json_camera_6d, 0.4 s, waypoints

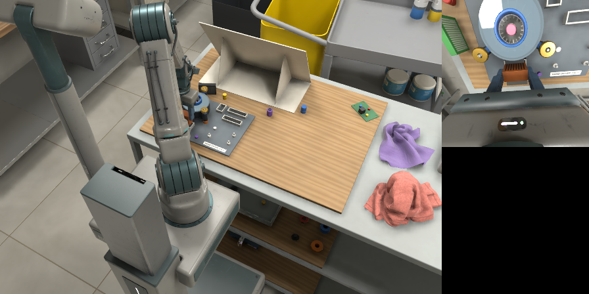R -133 -120 1539, 3 64 77, 88 34 -32, 49. Base. Camera 1180, -3 -64 -77
{"arm": {"position": [-0.133, -0.120, 1.539], "rotation": [0.472, -0.686, 0.553, 0.881, 0.345, -0.325], "gripper": 0.049}, "base": [0.000, 0.000, 0.000]}

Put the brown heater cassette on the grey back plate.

{"arm": {"position": [-0.132, -0.117, 1.543], "rotation": [0.479, -0.684, 0.550, 0.877, 0.351, -0.328], "gripper": 0.039}, "base": [0.000, 0.000, 0.000]}
